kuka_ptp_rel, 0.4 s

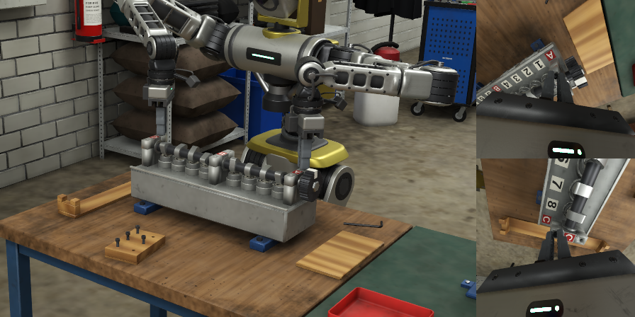R joints 124 26 -122 110 -64 67 124, 392 -91 181, 0 0 -100, 81 59 0, 8. L joints 103 79 -95 125 96 -95 -170, 337 316 182, 0 0 -100, 59 80 0, 8. Torso joints 395. Base. Camera 1694 1295 738, -72 -62 -31, -66 75 4

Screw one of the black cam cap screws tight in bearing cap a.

R: PTP_REL {A1 0.45, A2 -0.07, A3 -0.54, A4 0.15, A5 0.32, A6 -0.61, A7 4.56}
R: GRIP(0.0)
L: PTP_REL {A1 -0.02, A2 0.01, A3 0.02, A4 -0.08, A5 0.06, A6 -0.02, A7 -0.41}
L: GRIP(0.0)
